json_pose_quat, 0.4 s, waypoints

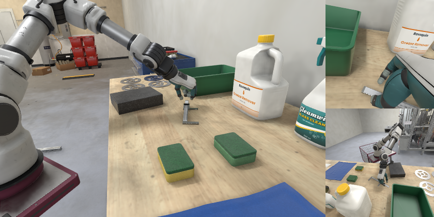R 848 -370 933, 33 13 -94, 37 -93 0, 16, tips 15 25 124, 15 68 125, 6 44 75, -10 40 66. Camera 164 -666 1207, 78 48 -40, 50 -86 -5
{"arm": {"position": [0.848, -0.370, 0.933], "rotation": [0.034, -0.967, -0.183, -0.176], "gripper": 0.016, "thumb": [0.015, 0.025, 0.124], "index": [0.015, 0.068, 0.125], "middle": [0.006, 0.044, 0.075], "ring": [-0.010, 0.040, 0.066]}}

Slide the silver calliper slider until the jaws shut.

{"arm": {"position": [0.845, -0.374, 0.911], "rotation": [0.035, -0.966, -0.183, -0.179], "index": [0.016, 0.068, 0.125]}}
